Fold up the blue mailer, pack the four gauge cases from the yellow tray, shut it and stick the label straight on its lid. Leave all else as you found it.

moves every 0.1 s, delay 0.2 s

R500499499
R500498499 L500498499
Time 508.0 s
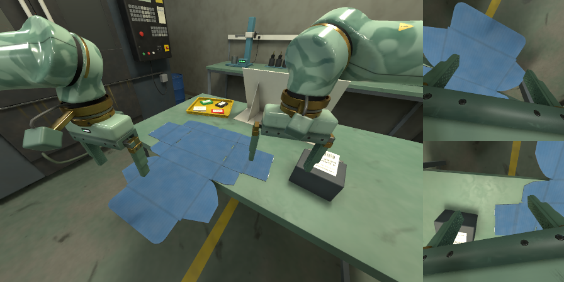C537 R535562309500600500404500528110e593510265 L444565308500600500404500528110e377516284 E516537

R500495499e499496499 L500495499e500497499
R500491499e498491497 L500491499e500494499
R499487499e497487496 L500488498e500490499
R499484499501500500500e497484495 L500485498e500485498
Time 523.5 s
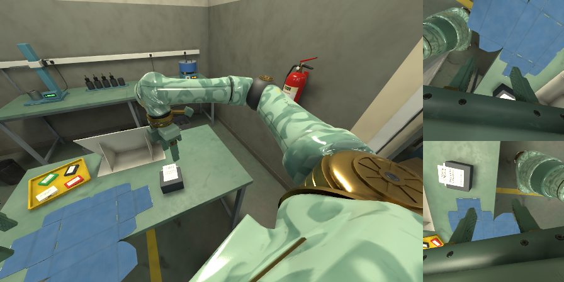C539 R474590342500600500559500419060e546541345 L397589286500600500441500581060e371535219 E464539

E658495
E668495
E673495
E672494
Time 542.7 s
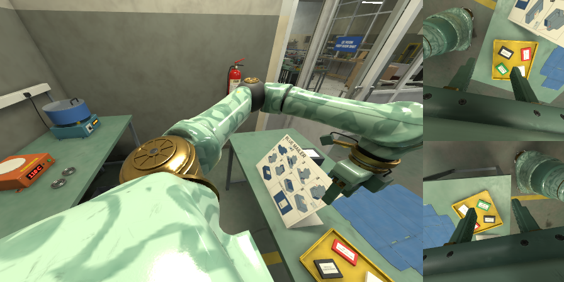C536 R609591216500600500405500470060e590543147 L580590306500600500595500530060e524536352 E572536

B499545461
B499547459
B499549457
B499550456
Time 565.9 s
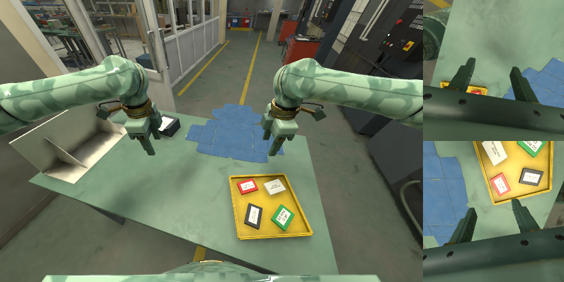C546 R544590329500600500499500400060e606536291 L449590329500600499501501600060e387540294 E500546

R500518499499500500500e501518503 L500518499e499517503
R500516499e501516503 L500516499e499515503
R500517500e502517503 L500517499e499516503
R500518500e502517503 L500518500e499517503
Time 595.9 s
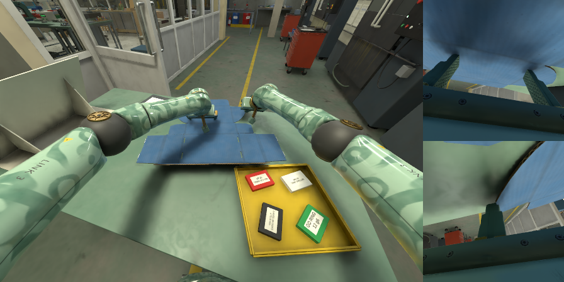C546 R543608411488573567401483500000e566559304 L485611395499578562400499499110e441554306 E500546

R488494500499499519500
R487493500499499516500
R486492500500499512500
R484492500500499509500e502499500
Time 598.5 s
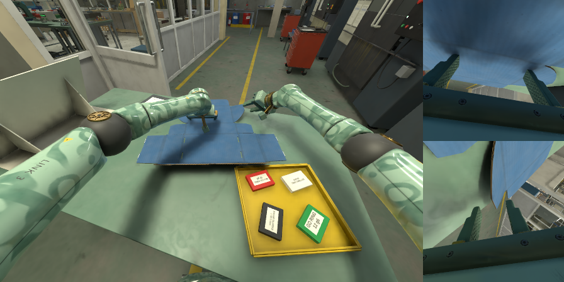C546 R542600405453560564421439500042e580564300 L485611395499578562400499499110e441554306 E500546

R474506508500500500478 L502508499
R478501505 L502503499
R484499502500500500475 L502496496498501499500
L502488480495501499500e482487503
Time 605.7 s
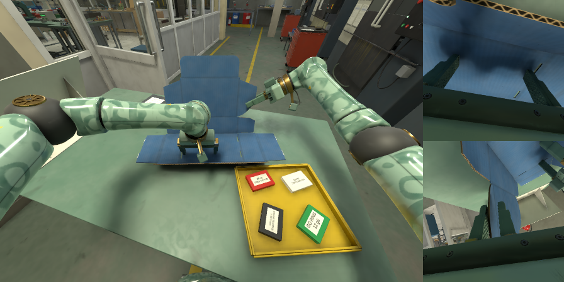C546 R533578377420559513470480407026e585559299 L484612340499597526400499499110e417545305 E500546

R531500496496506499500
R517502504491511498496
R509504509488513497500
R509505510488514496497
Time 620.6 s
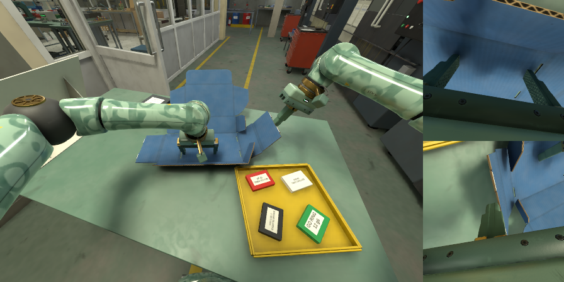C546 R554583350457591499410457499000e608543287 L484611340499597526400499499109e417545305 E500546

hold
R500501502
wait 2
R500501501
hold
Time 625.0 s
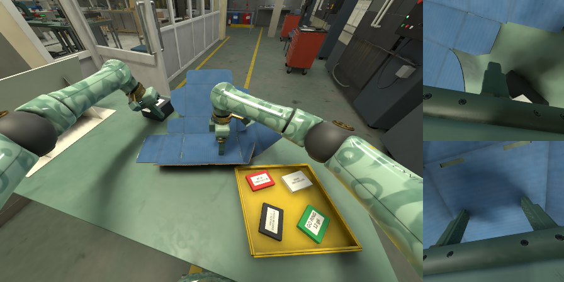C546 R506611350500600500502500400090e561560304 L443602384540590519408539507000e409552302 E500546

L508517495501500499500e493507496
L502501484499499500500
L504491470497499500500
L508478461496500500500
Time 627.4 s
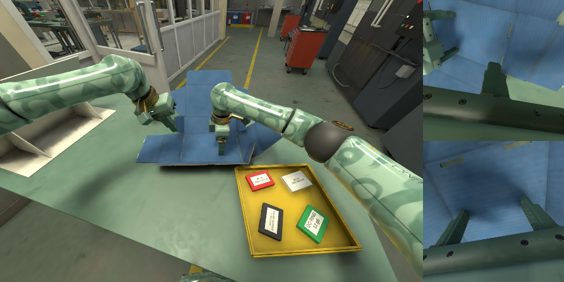C546 R506611351500600500502500400090e561560304 L461587342533593513406533504000e387539290 E500546

L480505459492500504500
L481506459492500505500
L481505459491499505500
L482507460491499504500
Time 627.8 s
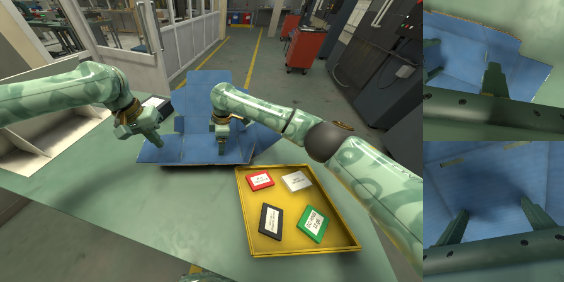C546 R506611351500600500502500400090e561560304 L453589324527596503404527500000e378538282 E500546

L492517471494500503500
L503526484
L509531495
L510529503
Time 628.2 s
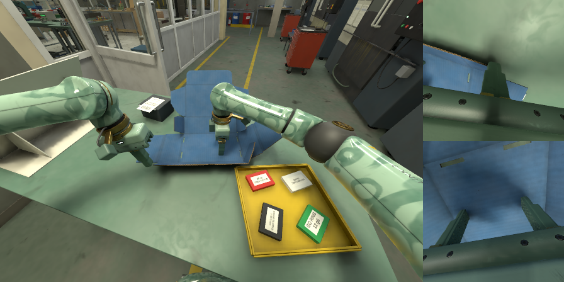C546 R506611351500600500502500400090e561560304 L449595312523597495403523498000e375538278 E500546

L504518509500500499500
L497505514
L496494524500500498500
L499490534500500497500
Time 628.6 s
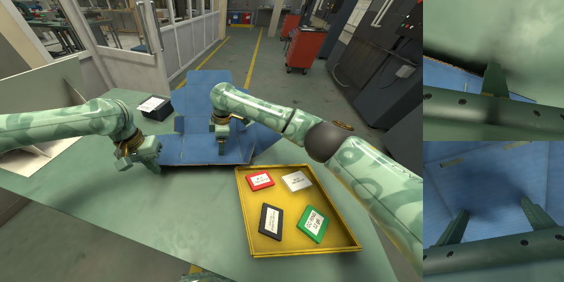C546 R506611351500600500502500400090e561560304 L451604315524597495403524498000e377544281 E500546

L506489535500499496500
L513490530500499495500
L520490522500500494500
L524491514500500494500
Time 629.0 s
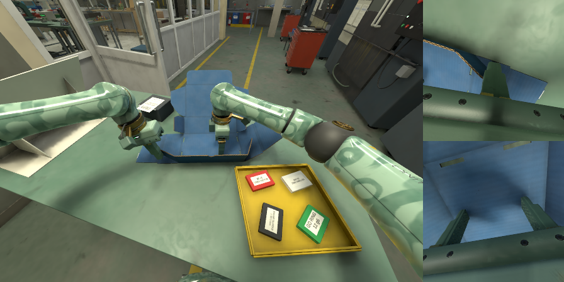C546 R506611351500600500502500400090e561560304 L454600329529595494404529497000e382544286 E500546

L526493508500499495500
L526495504499499495500
L525498499499500495500
L524501495499500496500
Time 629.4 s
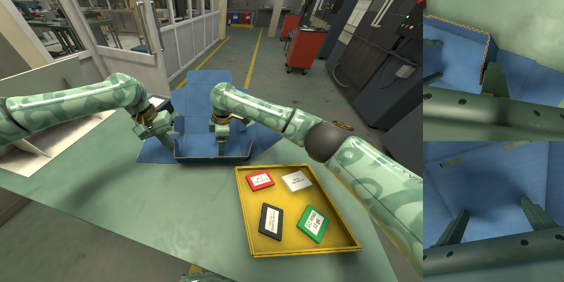C546 R506611351500600500502500400090e561560304 L464597333537593493407536496000e388544292 E500546

L523504491498499496500
L520504491498499497500
L510489503500500501500
L498473518501501505500
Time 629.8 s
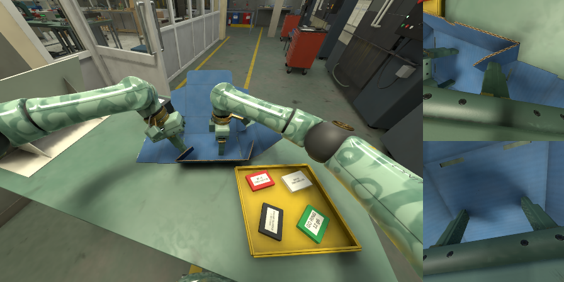C546 R506611351500600500502500400090e561560304 L474598330542591491409541495000e392546294 E500546

L487469526501500507500
L478475528501500507500
L470486527502501507500
L464494525502501507500
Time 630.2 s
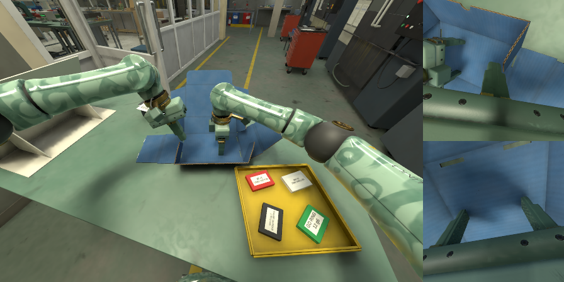C546 R505611351500600500502500400090e561560304 L469586340533594492406533496000e397538297 E500546

L460501520502500508500
L458506514502500508500
L457510507502500508500
L457513501502500507500e483499489
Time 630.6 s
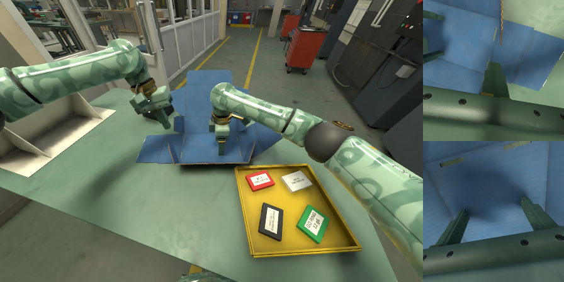C546 R506611351500600500502500400090e561560304 L453586348523597495403523497000e395536296 E500546

L457515499501500507500e482501487
L457516498501500508500
L460520498502501508500
L463524498502501507500
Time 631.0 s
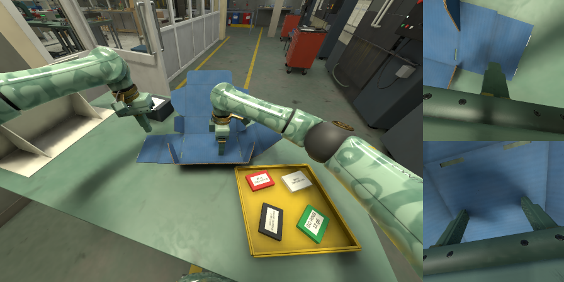C546 R506611351500600500502500400090e561560304 L434592348512599497401512498000e387537290 E500546

L469530499501500507500
L476533500501500507500
L487522500501500505500
hold
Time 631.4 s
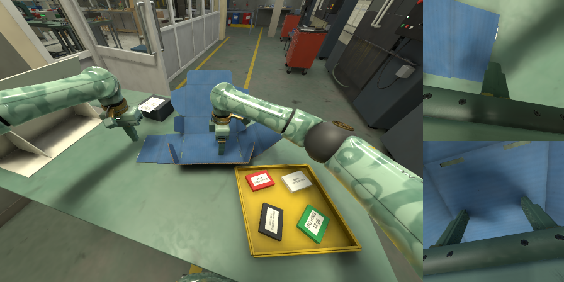C546 R506611351500600500502500400090e561560304 L420605348501600499400501499000e383543287 E500546

hold
hold
R500507499 L501510499
R500509499 L501519498
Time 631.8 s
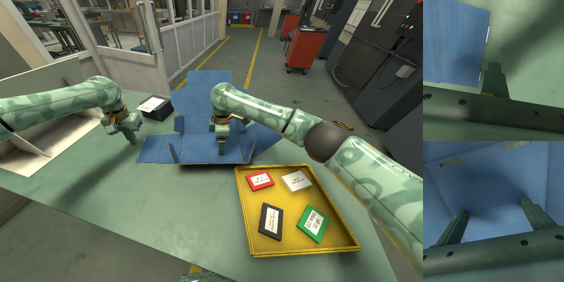C546 R506611351500600500502500400090e561560304 L419607348500600500400500499000e383543287 E500546

R500510499 L501517498
L501510500
L506504501
L509502501
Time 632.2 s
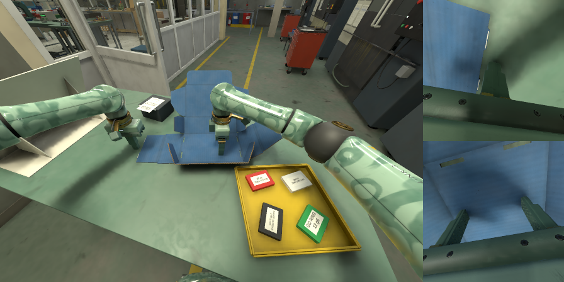C546 R506611351500600500502500400090e561560304 L419613347500600500400500499000e383546287 E500546

L511502501
L510502501
L507501501
L505500501500500498500
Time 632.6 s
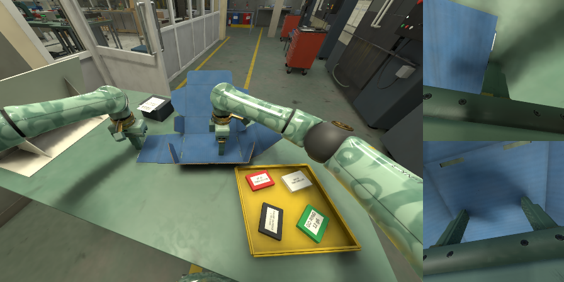C546 R506611351500600500502500400090e561560304 L422613347499600500400499498000e384546288 E500546

L505498501500500495500
L505496501500500491500
L506493501500500486500
L506491501500500482500
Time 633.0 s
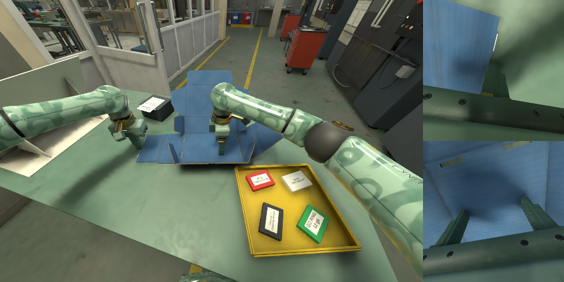C546 R506611351500600500502500400090e561560304 L422612347505600500400505498000e383547287 E500546

L507490501501501480500
L509490501501501480500
L511490502500500480500
L512490502500500481500
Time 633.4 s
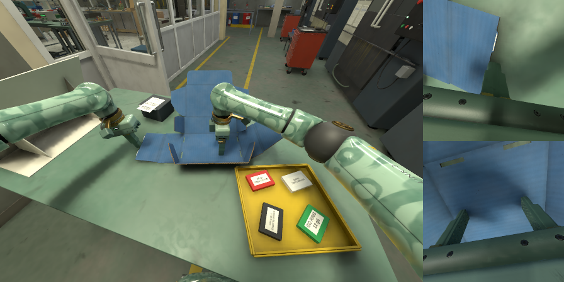C546 R506611351500600500502500400090e561560304 L423609347531595500405531499000e378549282 E500546

L513489502501500484500
L515490501501500488500
L518491501500500491500
L518492502500500493500
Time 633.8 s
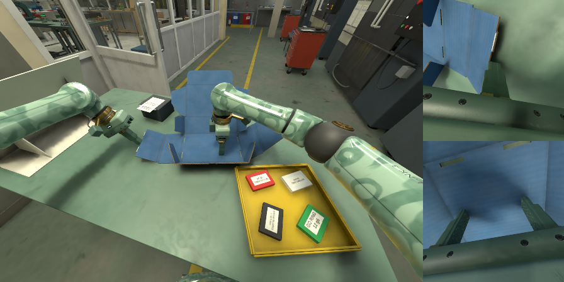C546 R506611351500600500502500400090e561560304 L427604348551586501414551499000e376551279 E500546

L517493501500500495500
L517494501500500495500
L517488501500500496500
L516480501500500497500
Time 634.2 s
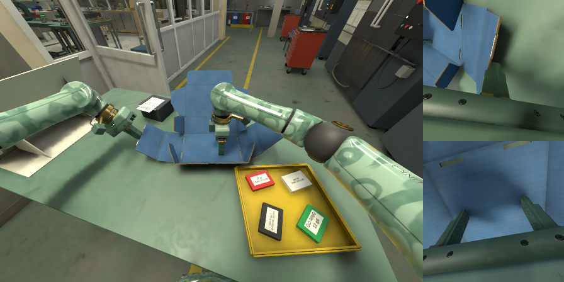C546 R506611351500600500502500400090e561560304 L433601347557582501418557499000e377552280 E500546

L519475501e503487506
L524474501
L529475502500500501500
L533478502500500502500
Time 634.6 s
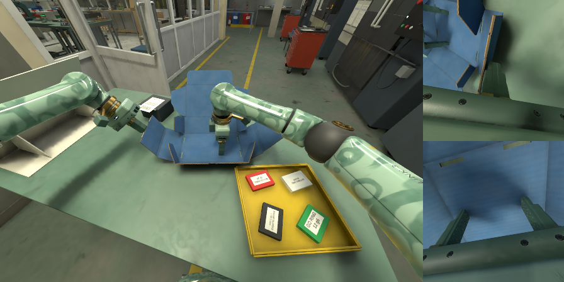C546 R506611351500600500502500400090e561560304 L442591347560580501420560499000e378547282 E500546

L536484502500500504500
L538489501499500506500
L537495501499500507500
L536500501500501508500
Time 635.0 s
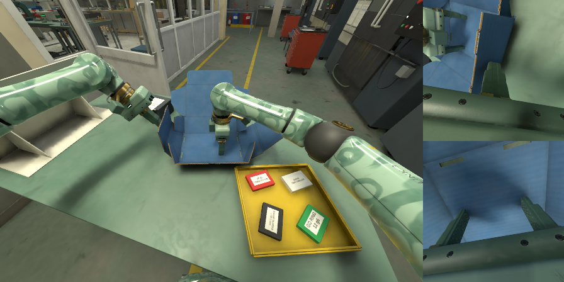C546 R506611351500600500502500400090e561560304 L457583348555584501416555498000e385542289 E500546

L535505501500501508500
L528507501500500507500
L501502501
L472497501500500501500
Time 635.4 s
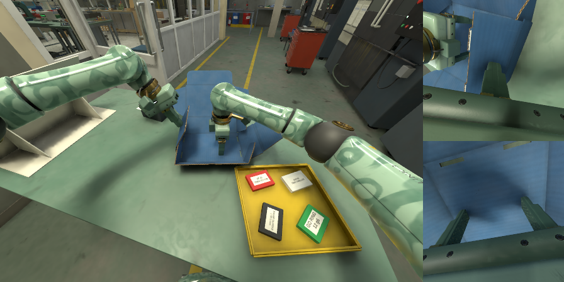C546 R505611351500600500502500400090e561560304 L471584348544590501410544499000e396539297 E500546

L458497500
L458500500
L459502500499500501500
L458503500
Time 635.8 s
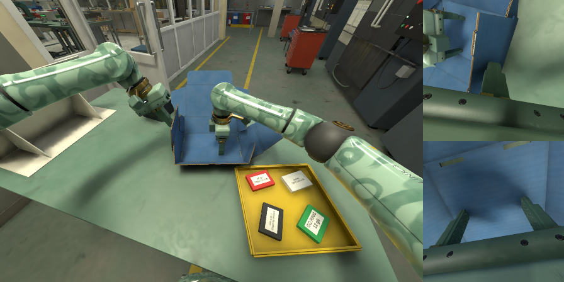C546 R506611351500600500502500400090e561560304 L457583348543590501410543499000e388539292 E500546

L457504500500500501500
L461504500e485499486
L477503501
L492502501
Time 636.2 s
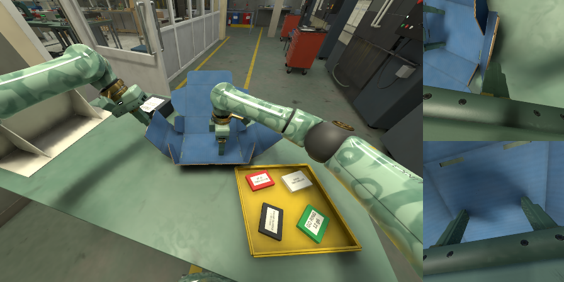C546 R506611351500600500502500400090e561560304 L439584347543591501410543499000e381540285 E500546

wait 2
L500500501
hold
L500500502
hold
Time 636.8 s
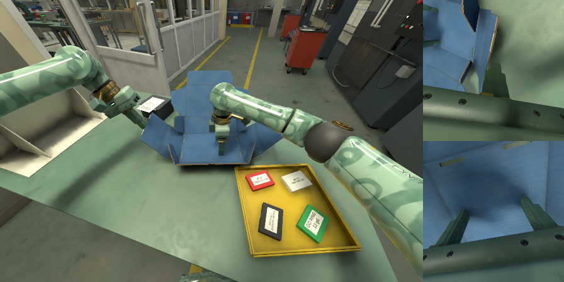C546 R506611351500600500502500400090e561560304 L437585348542591501409542499000e380540284 E500546

L500501502
hold
hold
hold
R501491501499500500504 L498503501500500498510
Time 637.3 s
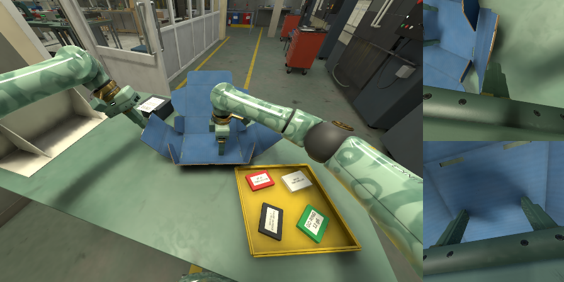C546 R506611351500600500502500400090e561560304 L437585348542591501409542499000e380540285 E500546

R502472502498500500508 L497507501500500496516
R503456503 L496507500500500495500
R506454502499499500504 L496507498500500495508
R514459504498499500500 L496507499501500495500
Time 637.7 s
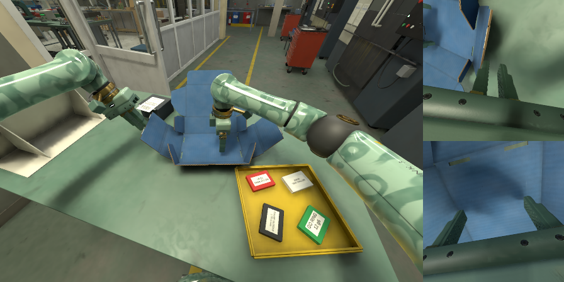C546 R506603351500600499502499400098e561556304 L436587348546589500411546499016e380541283 E500546

R523467508498500500504 L496508500500500494508
R533478510498500500500 L496508499500500494500
R540489511498499500504 L496507499500500495508
R543496512 L496507499500500495500
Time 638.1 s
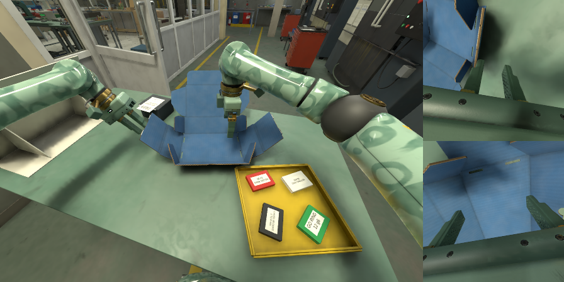C546 R514587353500600497503497400106e564545305 L435590348553585500415553499032e378544281 E500546

R540499512498500499500 L497507500500500495500
R525500507 L498505500
hold
R501500499
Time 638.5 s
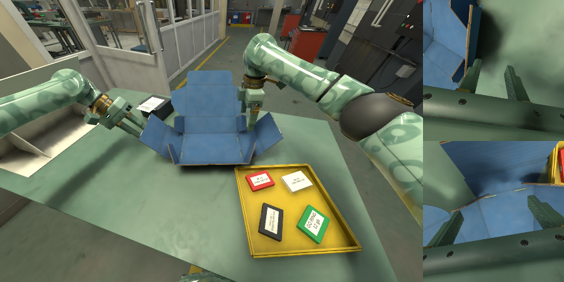C546 R531585358500600494503494400110e572544304 L433593348559581500419559499040e376547280 E500546

hold
L500500499
hold
L500499498
R500499498 L500499497
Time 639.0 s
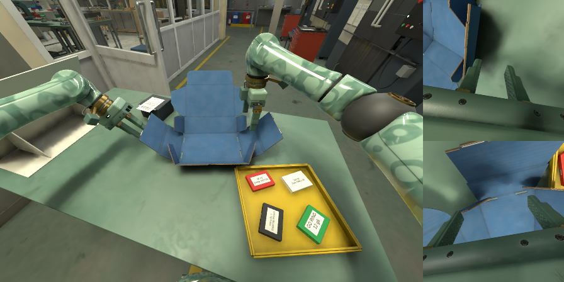C546 R532585359500600494503494400110e573544304 L433593348559581500419559499040e376548280 E500546

hold
L500500499
R500500499
hold
R500501499
R499505497
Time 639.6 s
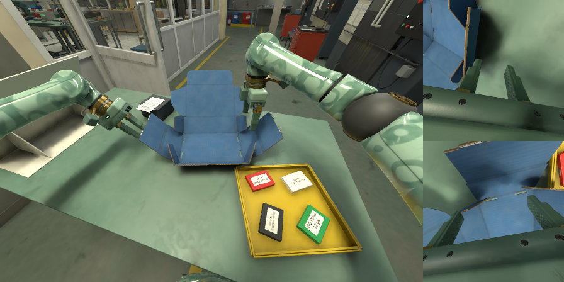C546 R532585358500600494503494400110e574544304 L433593347559581500419559499040e376548279 E500546

R498508496
R499509497
R500507499
hold
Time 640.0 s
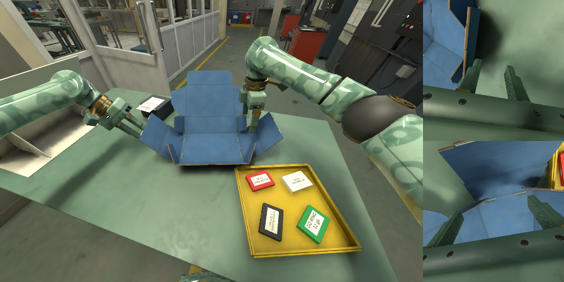C546 R531587357501600494503494400110e574545304 L433593347559581500419559499040e376548279 E500546

R499504499500499501500
hold
hold
R500503494498500500500
